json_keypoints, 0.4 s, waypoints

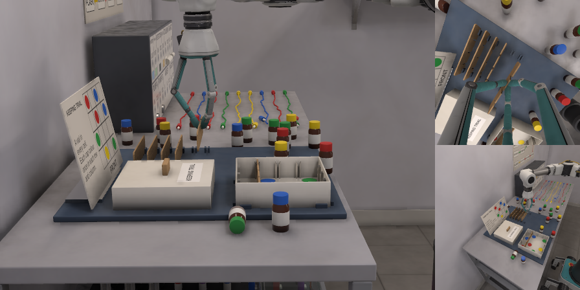R 584 -21 96, 0 0 -100, -100 -7 0, 0, tips 0 -7 199, 4 4 199, -4 3 198. Base. Camera 412 1347 403, 10 -96 -25, -100 -9 -2
{"arm": {"points": [584.3, -21.1, 215.6, 594.1, -20.8, 95.6, 574.1, -22.1, 95.7], "thumb": [0.0, -7.0, 198.5], "index": [3.7, 3.5, 198.7], "middle": [-4.4, 3.5, 198.5]}, "base": [0.0, 0.0, 0.000]}

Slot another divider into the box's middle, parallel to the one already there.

{"arm": {"points": [473.3, 105.8, 231.9, 491.6, 107.8, 111.8, 453.7, 105.3, 112.0], "thumb": [0.0, 9.0, 192.5], "index": [-16.3, -10.5, 188.7], "middle": [15.8, -9.1, 188.9]}}
